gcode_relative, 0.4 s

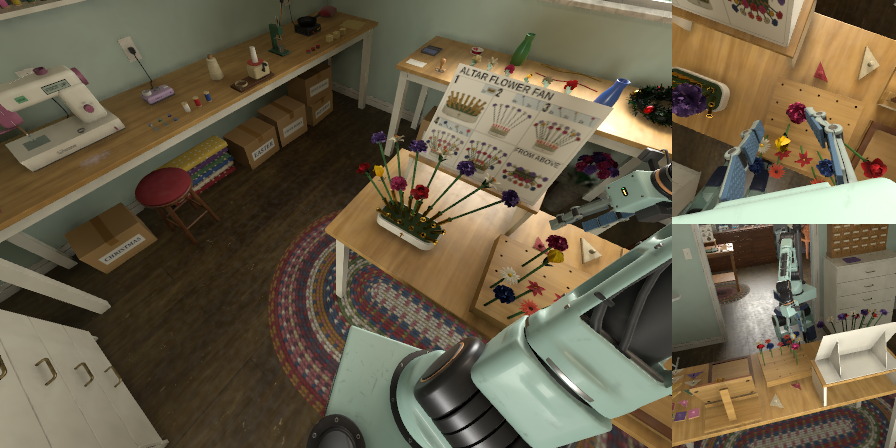R 503 -295 283, 18 9 -98, 28 -96 -4, 73. Base. Camera -12 157 787, 54 18 -82, 32 -95 0

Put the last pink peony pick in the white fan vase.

G91 G1 X7.4 Y-24.4 Z-14.3 A0.5 B0.5 C-1.6 S73.2
